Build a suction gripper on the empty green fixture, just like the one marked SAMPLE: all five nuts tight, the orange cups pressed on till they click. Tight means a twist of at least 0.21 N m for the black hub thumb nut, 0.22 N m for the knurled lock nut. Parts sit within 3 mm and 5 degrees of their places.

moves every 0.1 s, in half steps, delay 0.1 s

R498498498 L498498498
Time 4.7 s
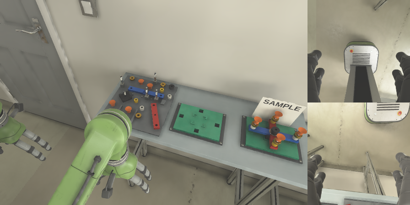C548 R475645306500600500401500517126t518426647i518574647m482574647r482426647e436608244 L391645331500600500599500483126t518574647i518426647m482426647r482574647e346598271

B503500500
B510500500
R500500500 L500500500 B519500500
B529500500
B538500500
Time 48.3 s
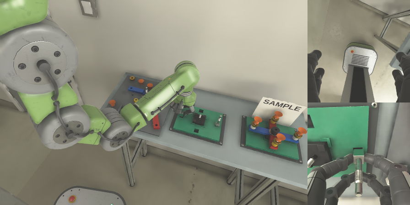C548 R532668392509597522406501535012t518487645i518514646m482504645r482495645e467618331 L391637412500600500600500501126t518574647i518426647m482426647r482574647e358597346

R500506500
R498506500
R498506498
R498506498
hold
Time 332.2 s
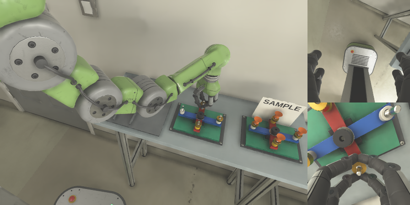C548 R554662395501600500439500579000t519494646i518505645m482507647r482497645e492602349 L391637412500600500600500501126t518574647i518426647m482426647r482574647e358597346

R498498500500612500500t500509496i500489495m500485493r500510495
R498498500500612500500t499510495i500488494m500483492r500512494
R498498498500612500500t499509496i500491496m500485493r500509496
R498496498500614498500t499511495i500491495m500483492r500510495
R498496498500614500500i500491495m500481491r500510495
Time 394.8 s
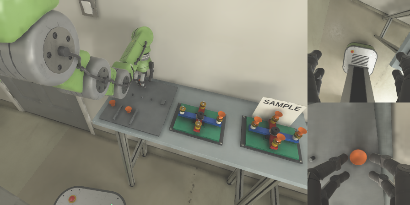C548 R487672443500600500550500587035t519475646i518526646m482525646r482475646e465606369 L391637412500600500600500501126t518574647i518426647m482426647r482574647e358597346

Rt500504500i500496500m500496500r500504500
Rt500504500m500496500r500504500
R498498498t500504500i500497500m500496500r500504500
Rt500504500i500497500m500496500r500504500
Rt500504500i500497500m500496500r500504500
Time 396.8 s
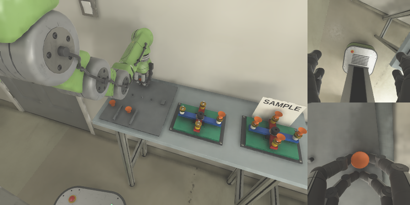C548 R487672443500600500550500587015t518487647i518518647m482507647r482494647e465607369 L391637412500600500600500501126t518574647i518426647m482426647r482574647e358597346

Rt500508496i500485494m500484492r500516492
hold
Rt500509497m500484492r500516492
R498494498t500508497i500489496m500485493r500515493
R501480496t500506498i500491497m500487494r500513494
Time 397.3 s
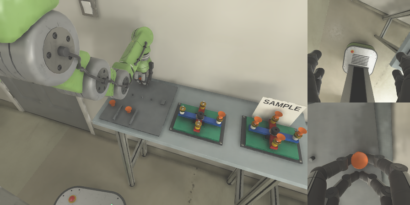C548 R487671443500600500550500587011t518488646i518515646m482506646r482495647e465607369 L391637412500600500600500501126t518574647i518426647m482426647r482574647e358597346

R506466489i500492497m500488495r500512494
R524456468t500505498m500489495r500511495
R540456444t500504498i500493498
R556464425i500494498r500510495
R566472414m500490496
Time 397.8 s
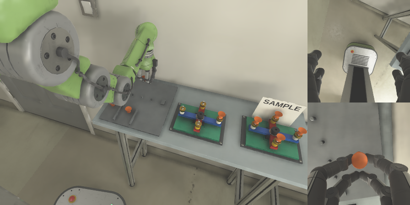C548 R493662435500600501550499587011t518488646i518515646m482506647r482495647e466609364 L391637412500600500600500501126t518574647i518426647m482426647r482574647e358597346

R569476411r500510496
R568476413
R568478413t500504499
R569478411
R569478411
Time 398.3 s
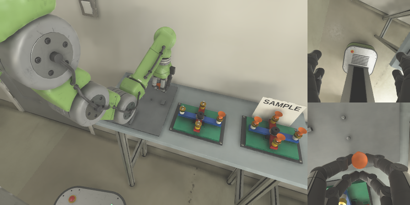C548 R511656413500600501550499587012t518487646i518515646m482507647r482495647e470614351 L391637412500600500600500501126t518574647i518426647m482426647r482574647e358597346

R569478411
R569476411
R569476411
R569478411
R567478410
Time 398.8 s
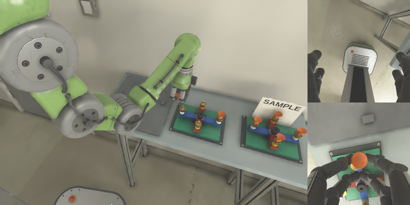C548 R529650391500600501550499587012t518487646i518515646m482507647r482495647e474614342 L391637412500600500600500501126t518574647i518426647m482426647r482574647e358597346

R567478410
R566482412
R559500419
R550518434
R530532459
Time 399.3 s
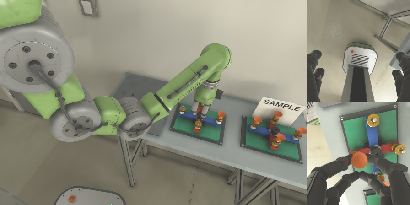C548 R545648369500600501550500587012t518487646i518515646m482507647r482495647e481611335 L391637412500600500600500501126t518574647i518426647m482426647r482574647e358597346

R511532482
R499520496
hold
hold
R498498498
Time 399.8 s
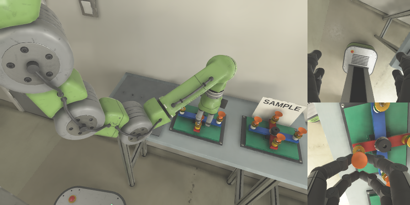C548 R548653366500600500550500587012t518487646i518515646m482507647r482495647e482613333 L391637412500600500600500501126t518574647i518426647m482426647r482574647e358597346

R498500498
R498502498
R496504497
R496506497
R496504497
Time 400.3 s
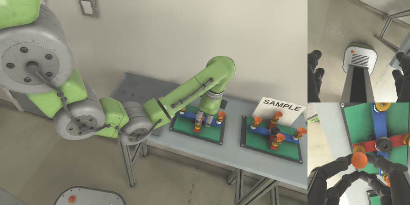C548 R548654365500600500550500587012t518487646i518515646m482507647r482495647e482613333 L391637412500600500600500501126t518574647i518426647m482426647r482574647e358597346

R498502498
R498502498
hold
R498502500
R496502499
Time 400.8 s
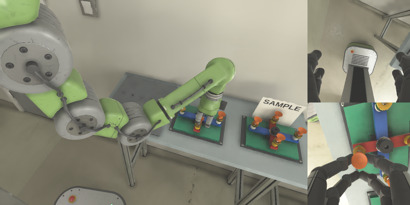C548 R548655365500600500550500587011t518487646i518515646m482507647r482495647e482614333 L391637412500600500600500501126t518574647i518426647m482426647r482574647e358597346

R496502497
hold
R499502496
R498504498
hold
